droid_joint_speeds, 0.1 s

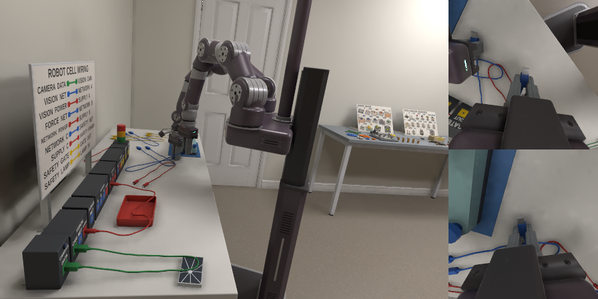R joints -4 57 30 76 0 16 125, 465 -161 813, 0 0 -100, -85 52 0, 15. L joints -39 42 33 85 0 21 -82, 369 -63 894, 0 0 -100, -85 52 1, 15. Torso joints 807. Base. Camera -116 1149 1322, 23 -93 -29, -95 -27 12

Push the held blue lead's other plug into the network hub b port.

[0.00, -0.23, 0.01, 0.16, -0.01, 0.05, 0.01, 1.00, 0.15, -0.23, 0.10, 0.25, 0.01, -0.11, 0.27, 1.00, -0.001, 0.000, 0.000, 0.00]
